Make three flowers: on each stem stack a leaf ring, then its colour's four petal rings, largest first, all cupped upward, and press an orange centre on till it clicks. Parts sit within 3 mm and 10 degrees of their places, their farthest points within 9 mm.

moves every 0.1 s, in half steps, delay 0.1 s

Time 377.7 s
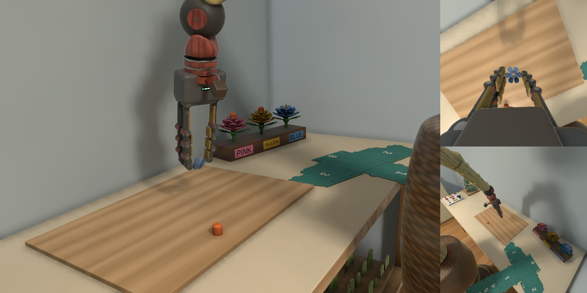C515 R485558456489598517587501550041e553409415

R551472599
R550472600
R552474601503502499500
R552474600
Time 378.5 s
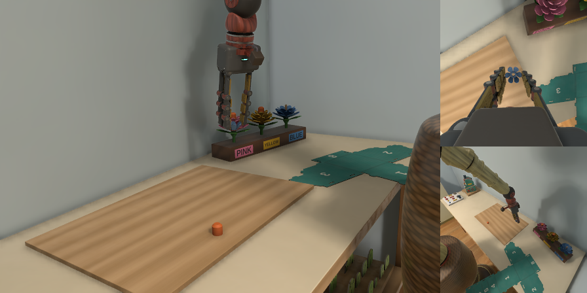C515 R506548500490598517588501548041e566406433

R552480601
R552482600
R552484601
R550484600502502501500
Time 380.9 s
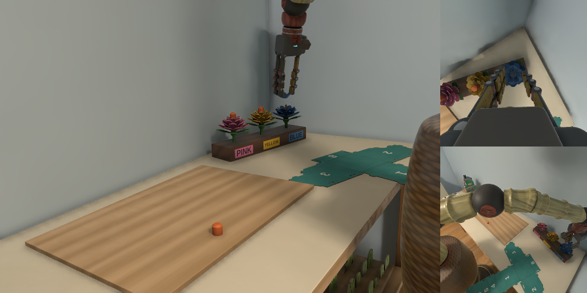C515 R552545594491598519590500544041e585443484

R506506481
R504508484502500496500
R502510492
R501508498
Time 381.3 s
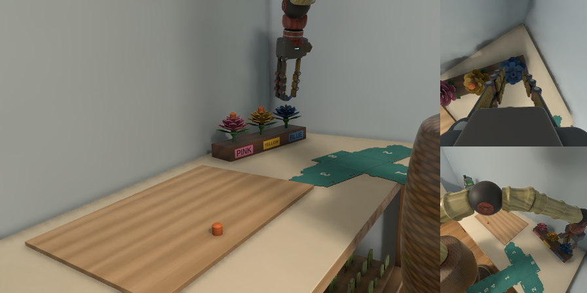C515 R553547591493598520590497544041e584441482

R500506500
R500506500
R501506498
R500510496
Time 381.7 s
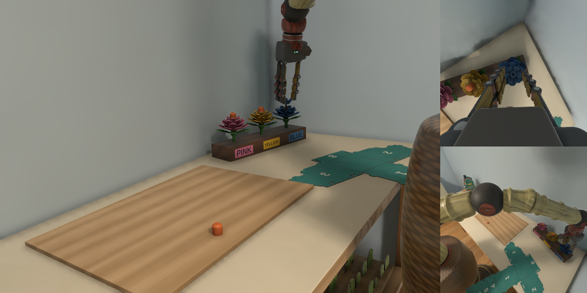C515 R553549592494598520590497544041e584443483

R500514496
R500516496500500500514
R501508498
hold
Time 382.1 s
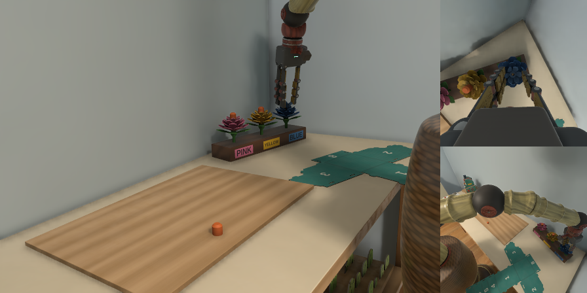C515 R553553591494598519590497544041e584444484

hold
hold
R500496496
hold
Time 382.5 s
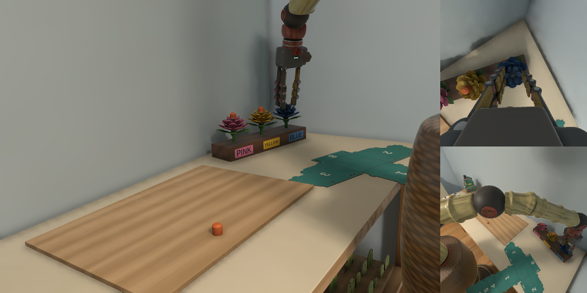C515 R553554592494598520590497544041e584445484

hold
hold
hold
hold
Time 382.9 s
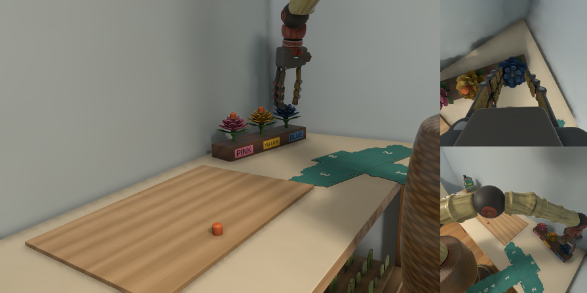C515 R553554592494598519590497544055e584445484

hold
R500496496
R499496493
hold
hold
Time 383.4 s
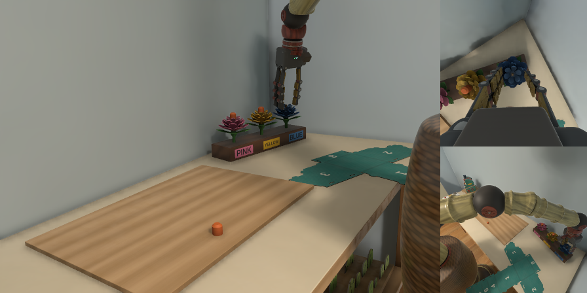C515 R553554591494598519590497544055e584445484

R499494497
hold
hold
hold
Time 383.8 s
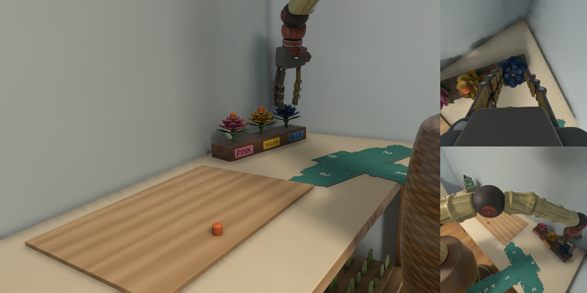C515 R553554591494598519590497544055e584444484

R500482496
R500468496
R498462487
R494468474500498500476
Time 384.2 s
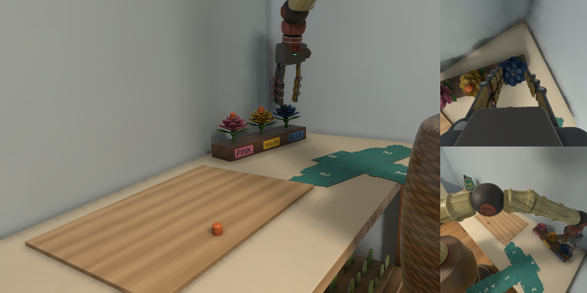C515 R553550591494598520590497544055e584443483

R482478445500496500500
R474486419
R466496399499496502500
R464500391
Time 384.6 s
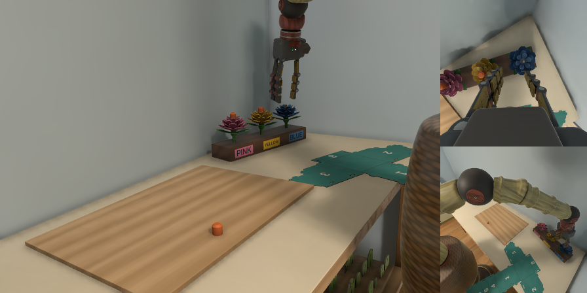C515 R548547578493598520589497546055e583432476

R465506389497496501500
R466508392498496499500
R464510391498496499500
R464510391497496501500
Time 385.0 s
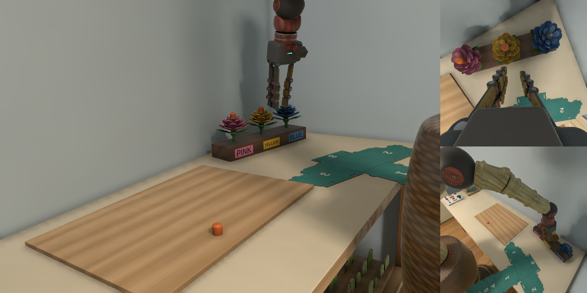C515 R541549555492598520587497548030e580420463

R465510389497496501500
R464510391499496502500
R464510391499496502500
R466512392497496501500
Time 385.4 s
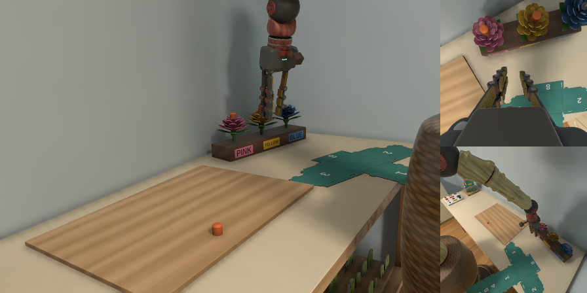C515 R533552532491598520586498551031e577413451

R466512392498496499500
R464512391498496499500
R464512391497496501500
R466514392497496501500
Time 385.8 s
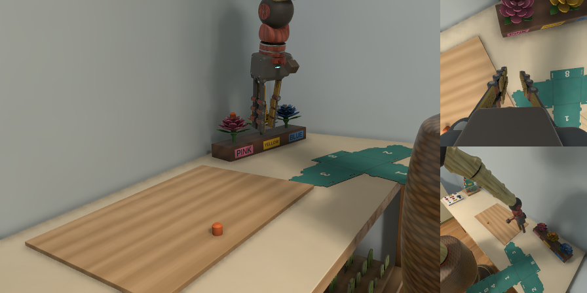C515 R525555508491598519585498553031e573408440

R467514393499496502500
R467514395499496502500
R467514395497496501500
R466514392497496501500
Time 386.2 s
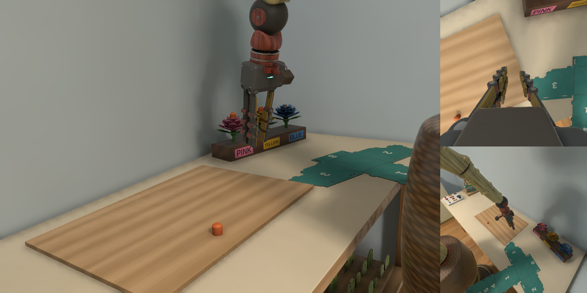C515 R517558485490598519583498556031e569406430

R465514394499496502500
R467516393499496502500
R467514395499496502500
R467514395497496501500
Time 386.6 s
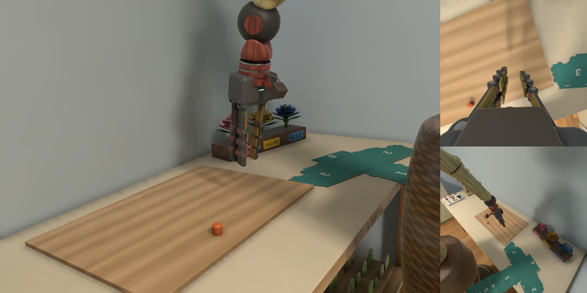C515 R509562462489598518581498558031e565406419

R467516395497496501500
R465516394499496502500
R465514394499496502500
R466514397496496503500
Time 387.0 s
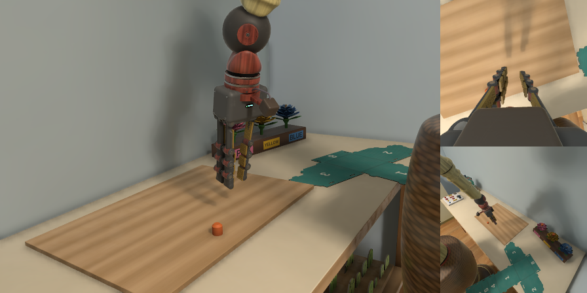C515 R501566439489598518580498560031e561408408

R470514406496496503500
R474512419499496502500
R482506442499496502500
R490502465
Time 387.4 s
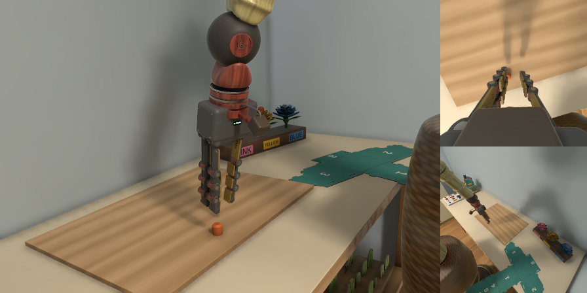C515 R495569420488598518578499562031e557411398

R497500485497498501500
hold
hold
hold
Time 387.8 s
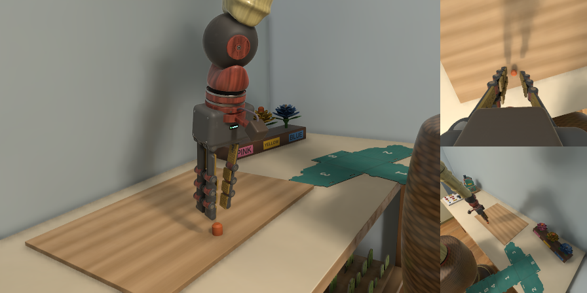C515 R494570417487598517577500563031e556412396

hold
hold
R504496502
R504498505
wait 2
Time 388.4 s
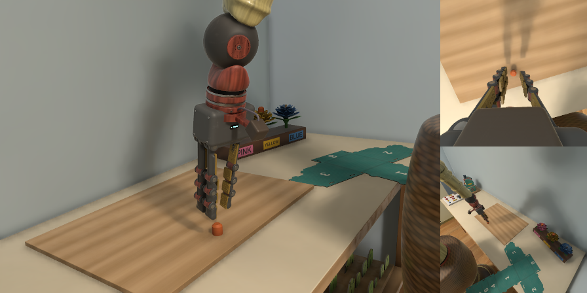C515 R494570417487598516577500563031e556412397

hold
R504514497
R504532497
R503538499
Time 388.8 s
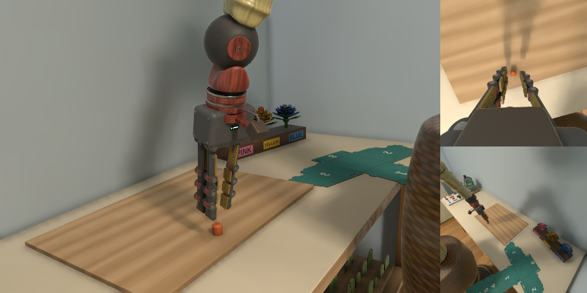C515 R494571417487598516577500563031e556413397

R498528499499500502469
R503518499
R503506499
hold
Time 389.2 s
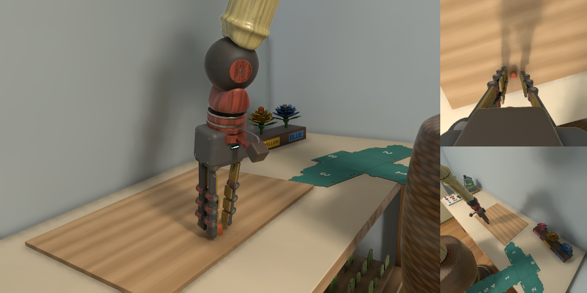C515 R494578417487598516577500563031e552418397

hold
hold
hold
hold
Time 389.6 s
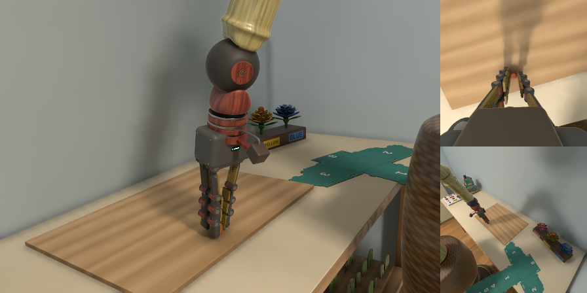C515 R494579417487598516577500563018e552418397

R504492502
R504480500
R503468499
R503466499
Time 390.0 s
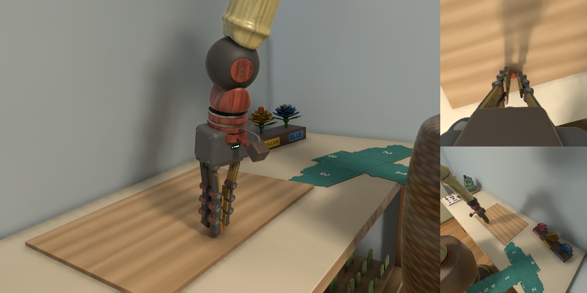C515 R494577417487598516577500564017e553417397

R503470499
R503482499
hold
hold
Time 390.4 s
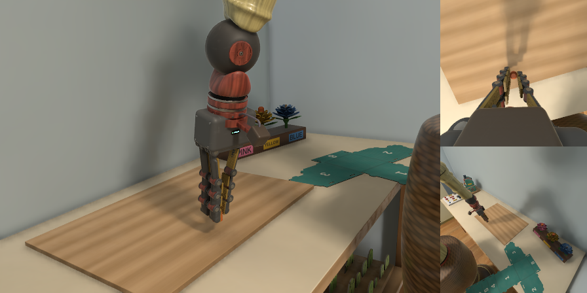C515 R494572417487598516577500563016e555413397

R504488509
R509476521
R518468546
R527468572
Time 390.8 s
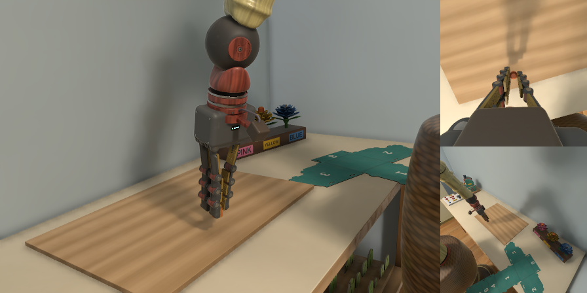C515 R495570419487598516577500564016e557412398

R531468588
R534470596
R535472602
R537472603
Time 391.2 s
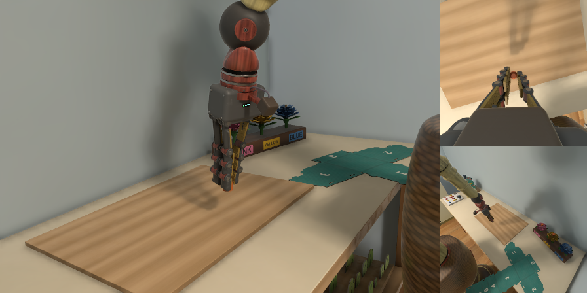C515 R500563437486598515577501564016e561406406

R535474602
R535476602501498498500
R534478603
R536478604
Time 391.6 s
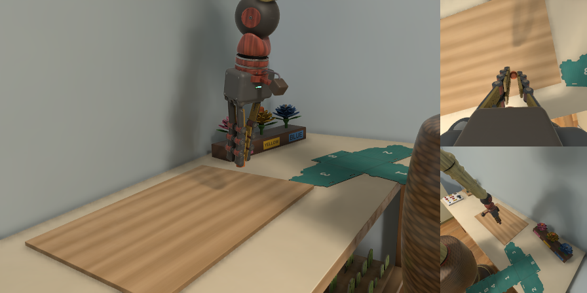C515 R508559459486598515577501564016e565403417

R537478603
R536478604
R534480603
R534482603
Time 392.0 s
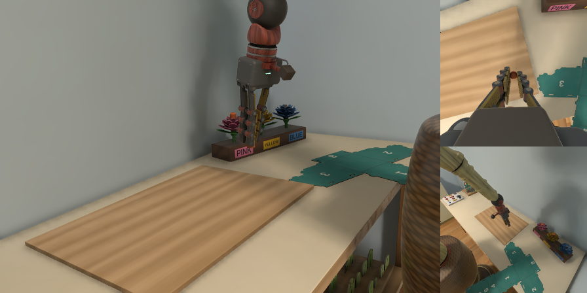C515 R515555481486598515577501564016e570403427

R536482604
R536482604502500501500
R537482603
R535484602
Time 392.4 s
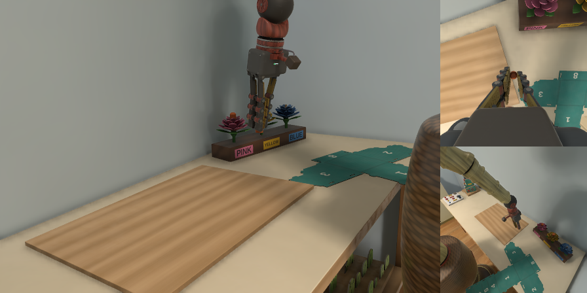C515 R522551504486598515577501564016e574405437

R534484603
R534486603
R534484603503498499500
R535486602
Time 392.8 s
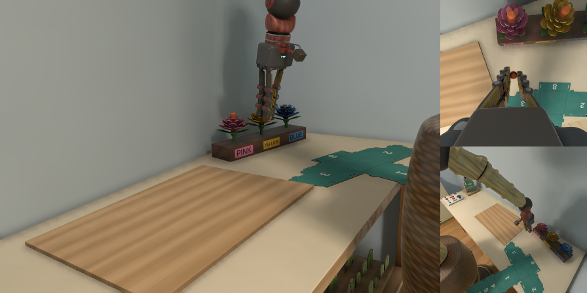C515 R530549526486598515577501564016e577410448

R534486601
R534488601502500501500
R535488602
R535488602
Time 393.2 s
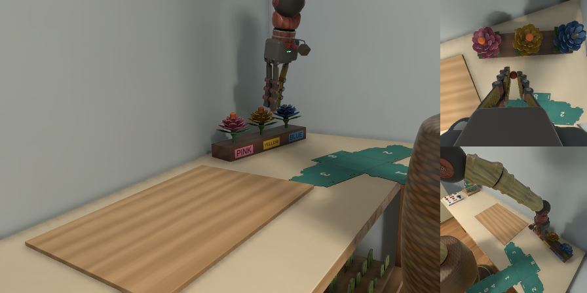C515 R537547549486598515576500565016e580417460

R534490601
R533492598
R533492598
R530492594
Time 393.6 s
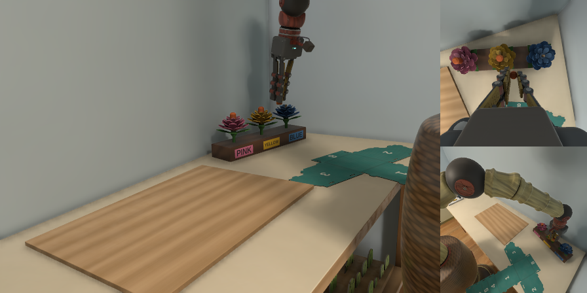C515 R545545572486598515576501565016e583428472

R527494579503498499500
R521496562
R515496543
R510496524
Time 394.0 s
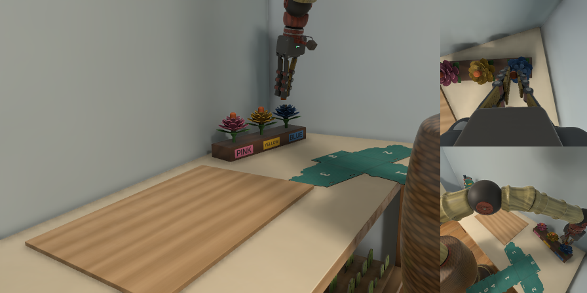C515 R550545590486598515575500566016e586441483

R505496507
hold
hold
R499496497
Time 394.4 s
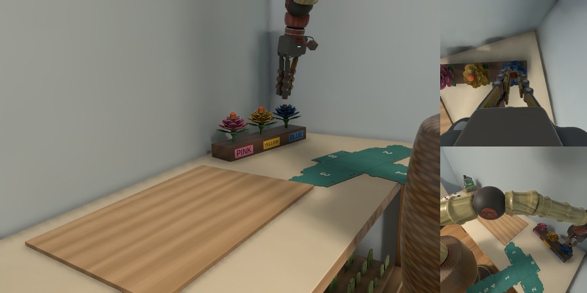C515 R552545594486598516575500566016e586444485

hold
R503500495
R506504489
R507508488
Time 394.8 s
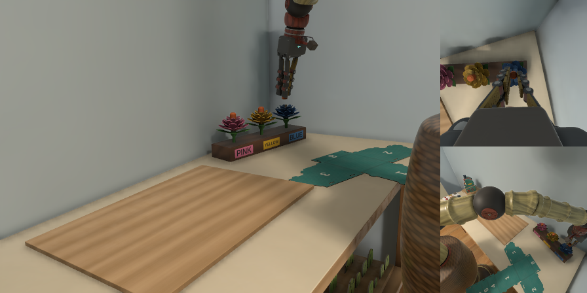C515 R552546594487598516575500566016e586444485

R506510489
R502510492
R500508496
R499506497
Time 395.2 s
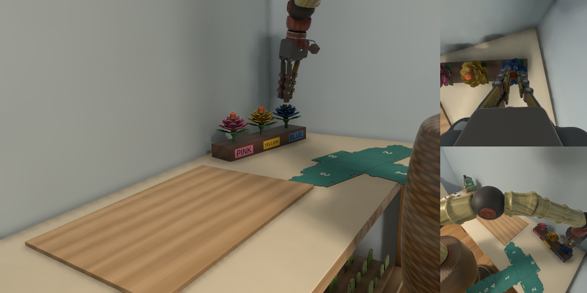C515 R553548592486598516575500566016e587444485

R500504496
R500504496
R502508496
R502514496
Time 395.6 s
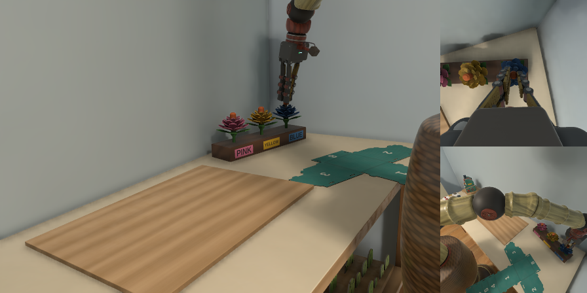C515 R553550592486598516575500566016e587445485

R502520496
R500528496
R501536494
R501544494
